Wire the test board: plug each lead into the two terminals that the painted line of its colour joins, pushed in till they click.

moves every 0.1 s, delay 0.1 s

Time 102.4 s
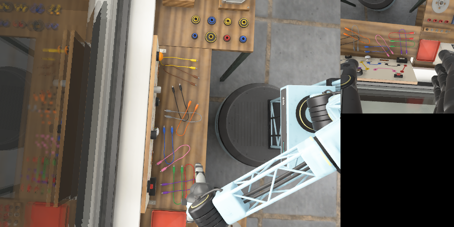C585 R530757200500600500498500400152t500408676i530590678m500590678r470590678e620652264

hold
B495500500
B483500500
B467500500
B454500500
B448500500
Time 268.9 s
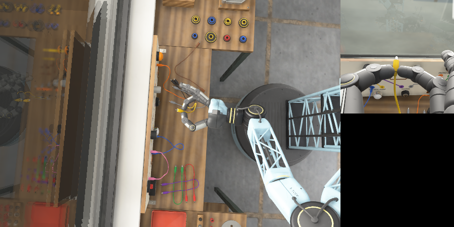C585 R517787274403521512512501599004t500483658i530594676m500510661r470594676e598688191

R501529458498502489500t500513492m500479486e519486487
R490533465495501487500t500514491m500477483e506484500
R480536474493501484500t500516490m500474481e494482512
R474538479492501483500t500518488m500472478
R473538480492500482500t500519487m500471477
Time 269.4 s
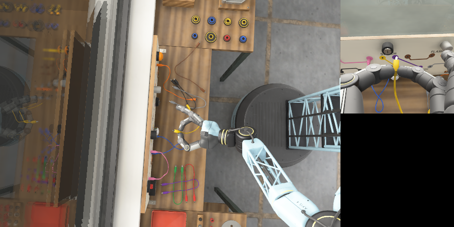C585 R513805255410543512516505599004t500483658i530594676m500510661r470594676e604681187

R472539481492500482500e474485535
R472535483492499483500e474489536
R472530486493499486500
R474520491495499490500
R477510498
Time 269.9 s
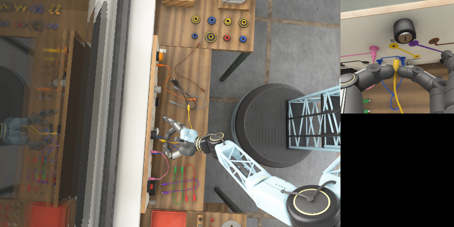C585 R498824246425566505518513597004t500483658i530594676m500510661r470594676e592677202

R484502501
R493500500
Rt500516489i500499501m500475481r500498501
Rt500513492i500495502m500479486r500495502
Rt500509494m500484490
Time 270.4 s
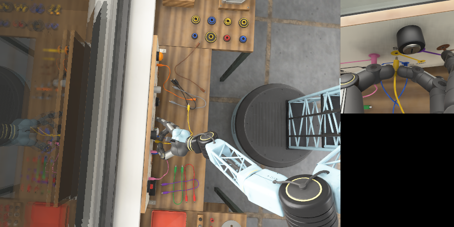C585 R493826245427568504518514597004t500483658i530594677m500510661r470594677e587677209

Ri500498501m500485490r500498501
R502499499i500502499r500502499
R510495490503499503500e515506475
R517491480506497507500e529512454
R515488466508494508500t500510494i500502499m500483489r500502499e535514449
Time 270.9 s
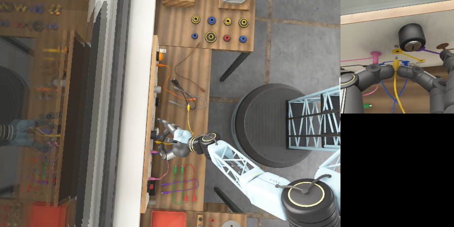C585 R494825245426568504517513598004t500483658i530592677m500510661r470592677e589677206

R508489465507492507500t500512493m500481487e530512460
R501495487502496502500t500514491m500478484
R500503513497502497500t500515490m500475482r500501500
R497508530494506494500t500517489m500473480
R494510532493507493500t500515490m500475482
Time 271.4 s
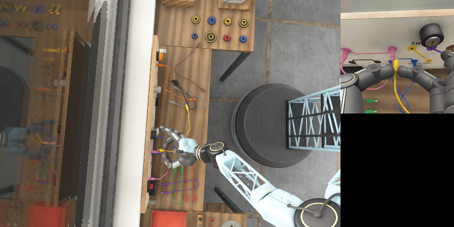C585 R498822237423563504511508599004t500483658i530594677m500510661r470594676e597679194

R488508523495505494500t500517489m500473480e478493533
R485505511497502497500t500519487m500471477
R489502503
Rt500518488m500472479
Rt500514491i500497501m500477484r500497501
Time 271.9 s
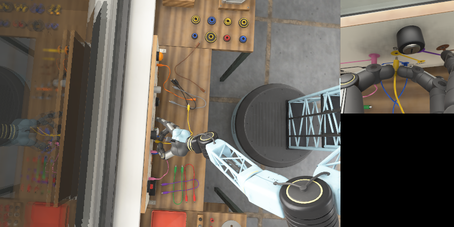C585 R493825245427568504518514597004t500483658i530594677m500510661r470594676e588677208

Rt500511493i500494502m500482488r500494502
Rt500509494i500497501m500485490r500496501
Ri500501500r500500501
R507497494502500502500i500503499r500503499
R517492484505498505500
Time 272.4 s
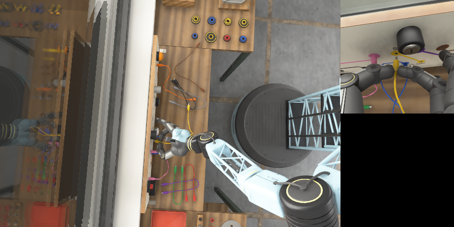C585 R493825245427568504518513597004t500483658i530590678m500510661r470590678e588677208

R519487470507495507500t500510494i500502499m500484489r500502499e533509453
R513484461507492508500t500512493i500502499m500481487e535508455
R506483457506489508500t500514491m500478484e532508462
R504483456505488508500t500515490m500475482e529505469
R502486463503490506500t500517489m500473480e522503478
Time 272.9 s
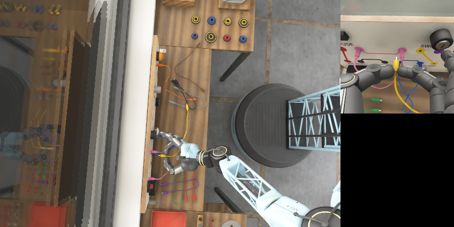C585 R500818228419558500503504600004t500483658i530594676m500510661r470594677e602680189

R502492477502494503500t500519487m500471477
R499500501499500499500
R497509525496506495500t500516490i500499501m500475482r500499500
R496514540495509493500t500512492i500497501m500480486r500497501e472494530
R496516543494510492500t500514491i500498501m500478484r500499500e471494533
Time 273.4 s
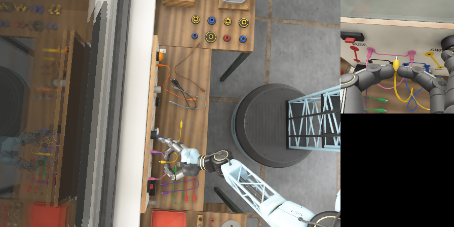C585 R500817226419559499502505600004t500483658i530594677m500510661r470593677e605679187

R496515540494510492500t500515490i500500499m500475482r500501500e471493536
R494514539494509492500t500517489i500502499m500473480e471493539
R490512531495507494500t500519487m500471477r500502499e476496533
R485507517
R486503505i500501500
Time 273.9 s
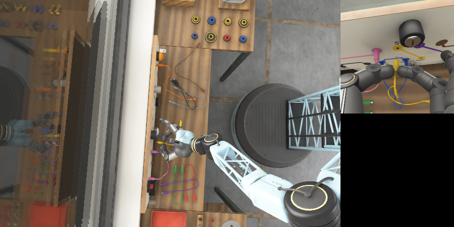C585 R496825245427568504518514597004t500483658i530594676m500510661r470594677e590677204

R494501501500500499500t500517488m500473479
Rt500514491i500497502m500477484r500497502
Rt500511493i500494503m500482488r500494503
Rt500509494i500496502m500485490r500496502
R499500500i500500499r500500499
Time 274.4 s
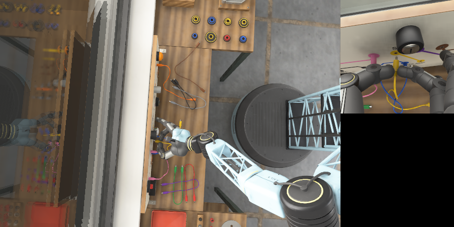C585 R493825245428569504518514597004t500483658i530591678m500510661r470591678e588677208

R495500500500500501500i500503499r500503498
R492500500
R493500500
R495499501500500502500
R498499501500500505500i500501499r500502500
